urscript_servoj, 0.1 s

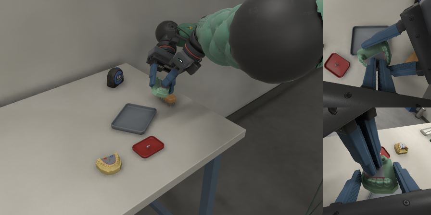R joints 26 23 -29 88 -95 74 -105, 782 -58 125, -2 85 -52, 79 33 52, 60. L joints 77 22 -107 103 35 -72 -105, 765 -56 145, 56 -1 -83, -33 -92 -21, 6. Torso joints 922. Camera 676 803 629, 10 -82 -56, -99 -13 2
servoj([0.4539, 0.4030, -0.5118, 1.5356, -1.6565, 1.2979, -1.8378]) # right
rq_move(116) # right
servoj([1.3353, 0.3855, -1.8721, 1.8013, 0.6140, -1.2641, -1.8395]) # left
rq_move(242) # left
set_torso([0.922])

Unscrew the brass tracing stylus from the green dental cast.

servoj([0.4536, 0.4036, -0.5110, 1.5354, -1.6546, 1.2992, -1.8397]) # right
rq_move(139) # right
servoj([1.3308, 0.3899, -1.8650, 1.8023, 0.6145, -1.2625, -1.8275]) # left
rq_move(255) # left
